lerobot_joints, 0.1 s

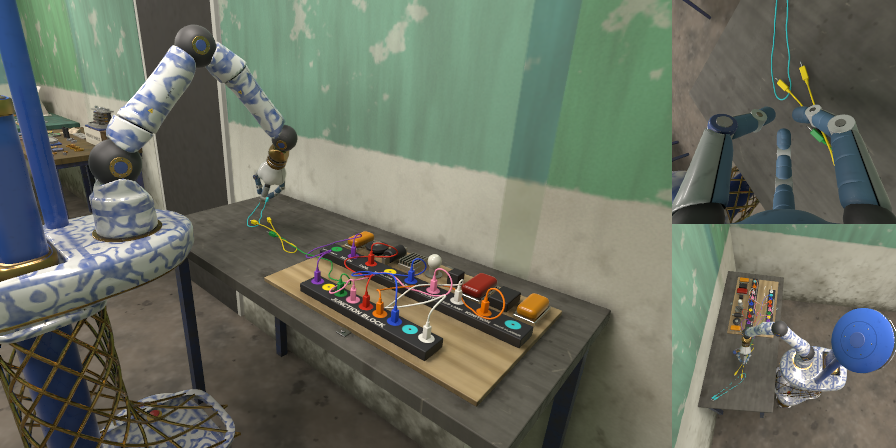R joints 7 34 -5 109 50 52 30, 509 51 129, 7 56 -83, 22 -82 -54, 24, tips 0 -20 146, 17 10 146, -17 10 147. Torso joints 578. Base. Camera -262 -1070 558, 65 66 -37, 72 -70 1
{"j1.pos": 7.5, "j2.pos": 34.3, "j3.pos": -5.3, "j4.pos": 109.4, "j5.pos": 50.0, "j6.pos": 52.2, "j7.pos": 29.6, "grip.pos": 17, "thumb_x.pos": 0.0, "thumb_y.pos": -20.0, "thumb_z.pos": 146.3, "index_x.pos": 17.0, "index_y.pos": 10.0, "index_z.pos": 146.3, "middle_x.pos": -17.0, "middle_y.pos": 9.7, "middle_z.pos": 146.7, "t1.pos": 577.5, "forward.pos": 0.0, "left.pos": 0.0, "turn_left.pos": 0.0}

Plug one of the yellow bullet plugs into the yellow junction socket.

{"j1.pos": 6.5, "j2.pos": 41.8, "j3.pos": -3.6, "j4.pos": 105.3, "j5.pos": 53.4, "j6.pos": 53.3, "j7.pos": 34.8, "grip.pos": 17, "thumb_x.pos": 0.0, "thumb_y.pos": -20.8, "thumb_z.pos": 146.5, "index_x.pos": 17.3, "index_y.pos": 10.2, "index_z.pos": 146.4, "middle_x.pos": -17.2, "middle_y.pos": 10.0, "middle_z.pos": 146.8, "t1.pos": 577.5, "forward.pos": 0.0, "left.pos": 0.0, "turn_left.pos": 0.0}
